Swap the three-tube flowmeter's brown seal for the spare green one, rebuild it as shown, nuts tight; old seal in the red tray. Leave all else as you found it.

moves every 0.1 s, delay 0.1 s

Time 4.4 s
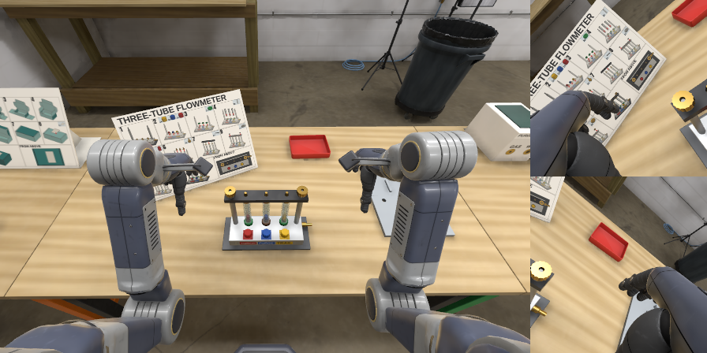C548 R555607339500600500499500600096t515488623i521606624m504606625r487607622l472604602e562624280 L454612340500600500500500400096t515512623i523394624m506394625r490460569l478462567e449626276 E500549

Lr500500498l500498495
Lr500500499l500499497
Ri501500500r500495501 Ll500500498
Rm501500500r500472499l501485506 Ll501500499
Ri502500500m502500500r501440477l505454502 Ll501501499
Rr502442452l507437477
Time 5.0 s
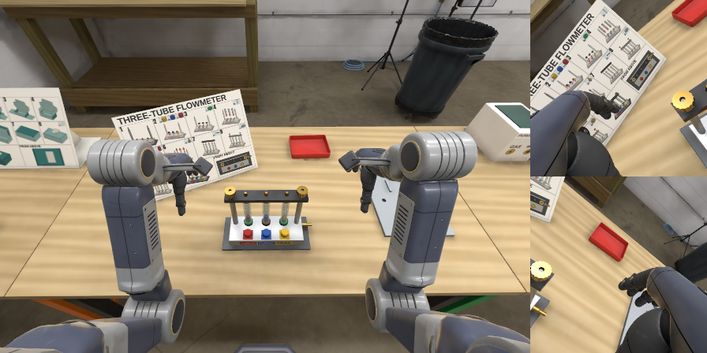C548 R555607339500600500499500600096t515488623i522605624m505606625r485572618l473584609e562624280 L454612340500600500500500400096t515512623i523394624m506394625r490460566l479461561e449626276 E500549

Rr505468448l506454454
Rr502494469l504483458
Rr500500490l500500480
Rr500500498l500502495
R493501502500500501500t500506501i500490501m500493500r500500499l501501498 L505500501t500494501i500510501m500507500
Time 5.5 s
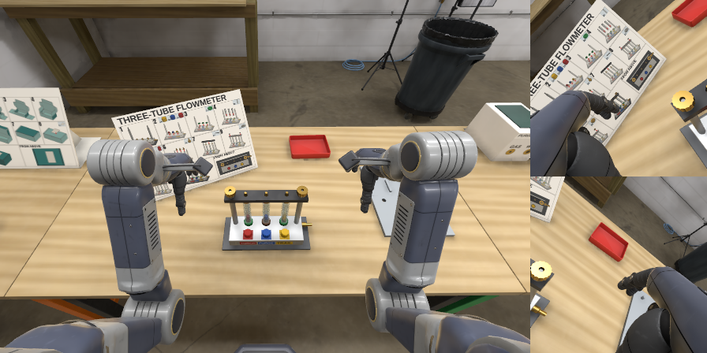C548 R555607339500600500499500600096t515488623i523606624m506606625r490540567l478539561e562624280 L454612340500600500500500400096t515512623i523394624m506394625r490460566l479461560e449626276 E500549

R476504508500500504500t500512501i500485501m500488500 L519500507500500499500t500488501i500515501m500512500
R461506514500500507500t500513501i501487500m500488500r500500499 L530500512500500498500t500487501i501513500m500512500
R456507516500500508500t500506500i501496500m500490500 L534500514500500497500t500494500i501504500m500510500
R456507516501500508500t500505500i500498500m500495500 L535501514t500495500i500502500m500505500
R456507515501500508500t500505500i500497500m500499500 L535500513501499498500t500495500i500503500m500501500l500500499
